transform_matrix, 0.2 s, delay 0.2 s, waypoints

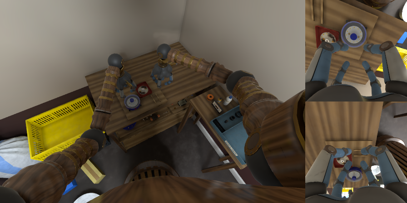R 712 -208 165, 0 0 -100, -87 49 0, 47, tips 0 -34 179, 34 0 179, 0 33 179, -33 0 179. L 691 61 166, 0 0 -100, -98 19 0, 71, tips 0 45 179, 45 0 179, 1 -46 178, -44 0 179. Camera 103 -16 1009, 48 -10 -87, -20 -98 0
right matrix: -0.490 -0.872 -0.001 0.712 -0.872 0.490 0.001 -0.208 -0.001 0.002 -1.000 0.165; gripper: 0.047; thumb: 0.000 -0.034 0.179; index: 0.034 0.000 0.179; middle: 0.000 0.033 0.179; ring: -0.033 0.000 0.179
left matrix: -0.189 -0.982 0.002 0.691 -0.982 0.189 -0.002 0.061 0.001 -0.002 -1.000 0.166; gripper: 0.071; thumb: 0.000 0.045 0.179; index: 0.045 0.000 0.179; middle: 0.001 -0.046 0.178; ring: -0.044 0.000 0.179

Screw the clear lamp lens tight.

right matrix: -0.488 -0.873 0.006 0.711 -0.873 0.488 0.001 -0.208 -0.004 -0.004 -1.000 0.165; gripper: 0.048; thumb: 0.000 -0.033 0.179; index: 0.035 0.000 0.179; middle: 0.000 0.034 0.179; ring: -0.032 0.000 0.179
left matrix: -0.195 -0.981 0.001 0.720 -0.981 0.195 0.000 0.093 0.000 -0.001 -1.000 0.185; gripper: 0.090; thumb: 0.000 0.055 0.179; index: 0.055 0.000 0.179; middle: 0.000 -0.055 0.178; ring: -0.055 0.000 0.179
